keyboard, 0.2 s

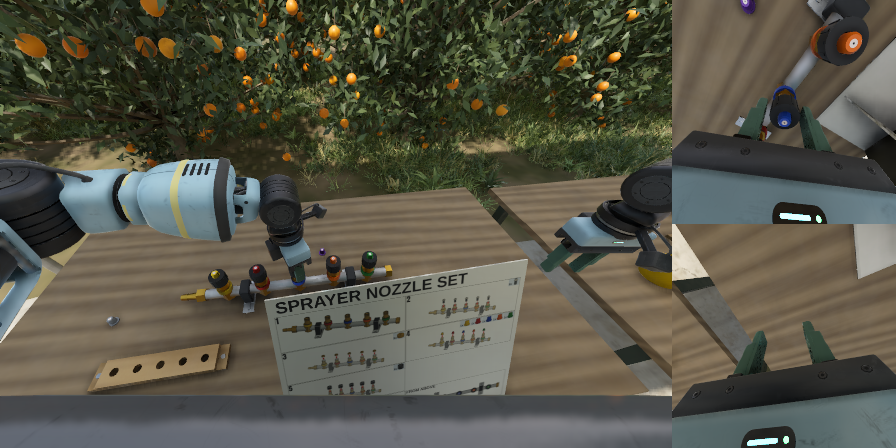R 479 401 265, 0 100 0, -100 0 1, 51. L -97 459 296, 0 100 0, 50 0 -86, 45. Base. Camera 568, 0 72 69, 100 0 0

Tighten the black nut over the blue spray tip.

L> q3
